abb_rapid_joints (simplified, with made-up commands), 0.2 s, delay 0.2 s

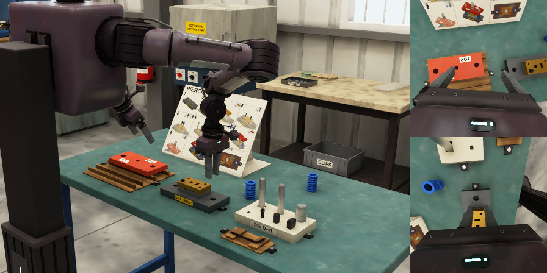R joints 80 49 -109 110 -67 -14 59, 392 -200 121, -1 0 -100, -100 0 1, 26. L joints 12 47 -37 127 -61 -60 -78, 412 136 169, 49 -13 -86, -25 -97 0, 110. Torso joints 905. Base. Camera -762 -1141 724, 73 61 -31, 64 -76 0
T_ROB_R: MoveAbsJ [80.3,49.2,-108.5,109.9,-67.3,-14.2,58.7], v10, fine, tool0;
T_ROB_R: g_MoveTo 25.8;
T_ROB_L: MoveAbsJ [11.5,47.3,-36.9,127.2,-61.4,-60.2,-78.1], v10, fine, tool0;
T_ROB_L: g_MoveTo 109.9;
Set_torso [905.1];
Set_base [0.0,0.0,0.0];

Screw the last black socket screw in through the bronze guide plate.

T_ROB_R: MoveAbsJ [83.9,57.9,-113.3,109.8,-64.0,-12.1,7.3], v200, fine, tool0;
Set_base [0.0,0.1,0.0];
